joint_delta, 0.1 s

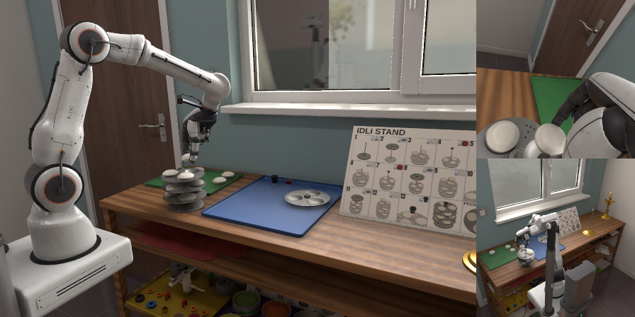R joints 18 15 100 18 84 -112, 567 -2 997, -16 13 -98, 54 84 2, 29, tips 21 32 176, 22 101 178, 9 62 95, -14 59 84, -31 58 76. Torso joints 461. Base. Camera -398 -873 1312, 80 55 -25, 55 -83 -6

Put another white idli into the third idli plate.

R509506490476527483485t501504500i499496500m500499500r500500500l501500501 B500500500
